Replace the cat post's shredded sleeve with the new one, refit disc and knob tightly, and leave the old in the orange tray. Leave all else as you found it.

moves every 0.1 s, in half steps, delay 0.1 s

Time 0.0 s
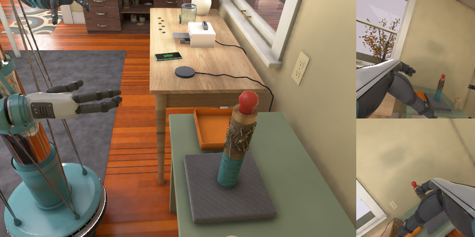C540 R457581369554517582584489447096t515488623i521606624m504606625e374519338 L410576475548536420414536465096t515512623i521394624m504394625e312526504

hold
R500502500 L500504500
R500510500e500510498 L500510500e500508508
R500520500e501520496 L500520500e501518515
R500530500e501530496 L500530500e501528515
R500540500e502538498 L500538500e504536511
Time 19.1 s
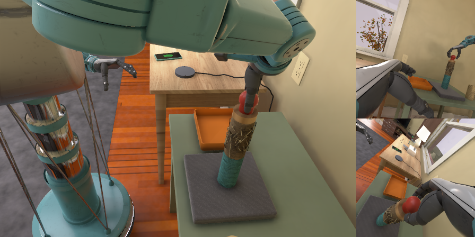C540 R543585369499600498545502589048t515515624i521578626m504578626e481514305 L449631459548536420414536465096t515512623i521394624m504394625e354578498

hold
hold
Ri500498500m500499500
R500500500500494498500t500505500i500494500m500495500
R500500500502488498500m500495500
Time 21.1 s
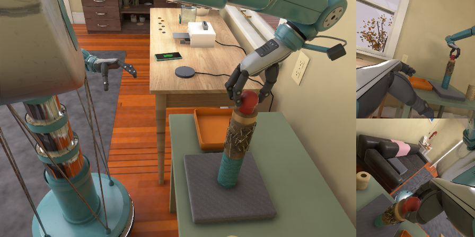C540 R543585369500600501407500463037t515520624i521572626m504571625e507517350 L449631459548536420414536465096t515512623i521394624m504394625e354578498

R502498502498396498500i500485496m501494498
R502498502498396498500
R500498502498396498500
R502498500500394498500
R502498500500394498500e488472457
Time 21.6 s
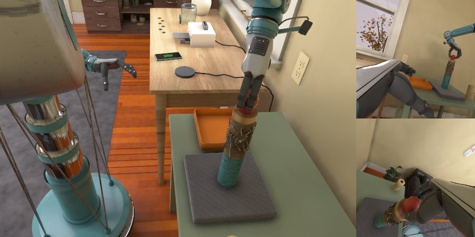C540 R543585369500600500477500403037t515520624i522572626m505571625e505511343 L449631459548536420414536465096t515512623i521394624m504394625e354578498

R500498502500396498500
R500498502500398498500
R500498502500398500500
R500500502500396500500
R500498502500396500500e452512415
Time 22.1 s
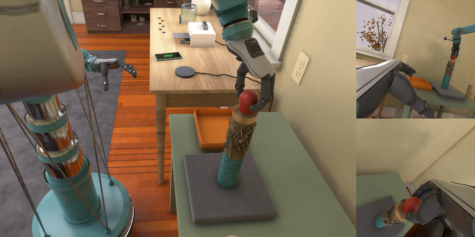C540 R543585369500600500574500433037t514520624i522572626m505572625e499507327 L449631459548536420414536465096t515512623i521394624m504394625e354578498

R500498500500398500500
R498500500502398500500
R498498500502398500500t503521495
R498498500500402500500
R498500500500408500500
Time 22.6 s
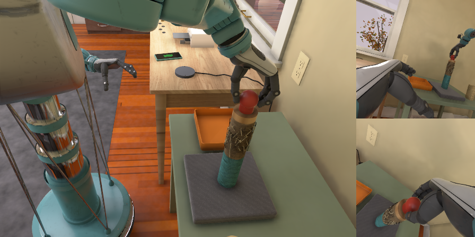C540 R543585369500600499598501520037t515520624i522572626m505572625e483511307 L449631459548536420414536465096t515512623i521394624m504394625e354578498

R500498500502420500500t502521495i498484496m500493498
R500498500502436500500t502522495i498483496m500492498
R500498500502460498500
R500498500502484498500
hold
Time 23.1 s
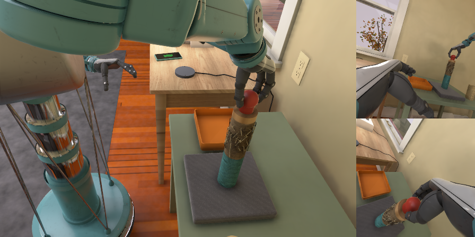C540 R543584369501600500582499558037t515520624i521572626m504572625e478513303 L449631459548536420414536465096t515512623i521394624m504394625e354578498

hold
R500498500500506500500t501514497i500489498m500495499
R500500500500514500500t500503500i500497500m500499500
R500500500500528500500t500499500i500501500m500501500
R500500500500544502500t501499500i499502500m500502500
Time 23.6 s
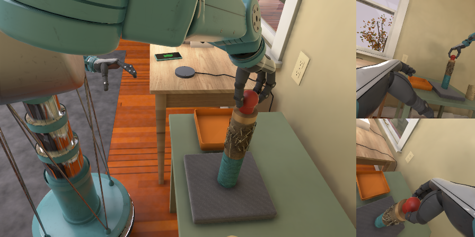C540 R543584369500600500590500544040t514518625i522574626m504573626e479513303 L449631459548536420414536465096t515512623i521394624m504394625e354578498

R500500500500566502500t501499500i499502500m500502500
R500500500500586500500t501498500i500502500m500502500
R500500500500600498500t500496500i500504500m500504500
R500500500500604500500t500498500
R500500500500604500500
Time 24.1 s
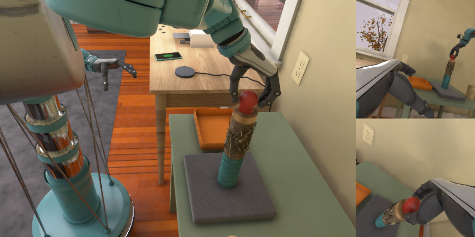C540 R543584369500600501593500462048t514515625i521578626m504578626e489512313 L449631459548536420414536465096t515512623i521394624m504394625e354578498

R500500500498604500500i500500499
R500502502498604502500
R500502502500604502500e545500580
R500500500500604502500
R500498500500602502500
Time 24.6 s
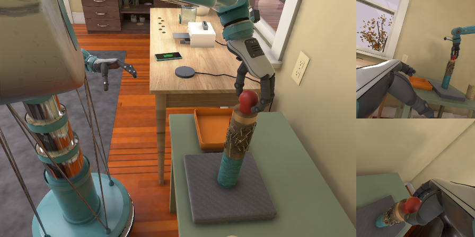C540 R544584369501600501530500405048t514515625i521578625m504578626e502512333 L449631459548536420414536465096t515512623i521394624m504394625e354578498

R498502502500602502500
R498502500500602500500e519500557
R500500500500602500500
R502498500500602500500e512498545
R500500500500602500500
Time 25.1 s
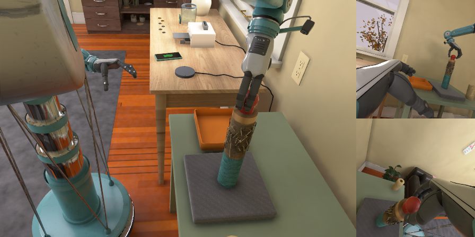C540 R543585369500600500439500421048t514515625i521578625m504578626e506514348 L449631459548536420414536465096t515512623i521394624m504394625e353578498

R502498500500602500500
R498500500500602500500
R500502500500602500500
R500502498500602500500
R500500498500602500500
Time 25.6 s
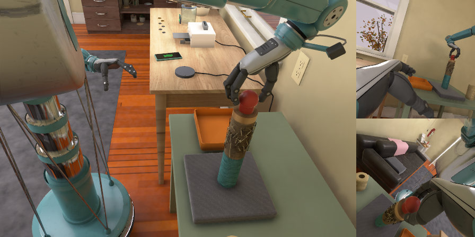C540 R543585369501600500401501515048t515515625i521578625m504578626e506519347 L449631459548536420414536465096t515512623i521394624m504394625e354578498

R500500498500602500500e479496431
R500500498502602500500
R498500498502602500500
R498500500502602498500
R498498500500602498500
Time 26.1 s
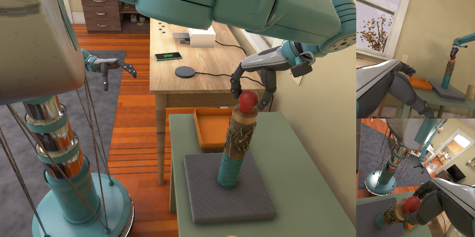C540 R543585369500600499455501590048t515515625i521578625m504578626e497517325 L449631459548536420414536465096t515512623i521394624m504394625e354578498

R498498500500602500500
R498500500502600498500
R498500500502596498500
R498500500502582498500
R500500502500566498500
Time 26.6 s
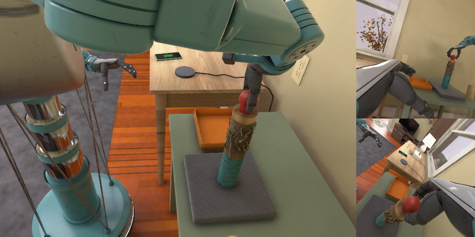C540 R543585369500600499538501592048t515515625i521578625m504578626e483515307 L449631459548536420414536465096t515512623i521394624m504394625e354578498

R499498504500540498500
R500498502502516498500
hold
hold
R498500502500494502500t501502500i500499501m500498500
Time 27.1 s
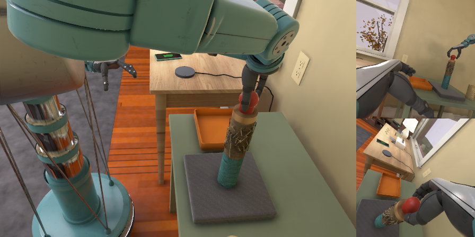C540 R543584369501600500550500587048t515515625i521578625m504578626e480514304 L449631459548536420414536465096t515512623i521394624m504394625e354578498

R498500502500486502500t501506500i500495501m500494500
R500500500500472500500i500495500
R500502500500456500500t500505500i500494500m500494500
R502502500500430500500t500506499i500494499m500498499
R502500500500408500500t501520495i500486497m500494498
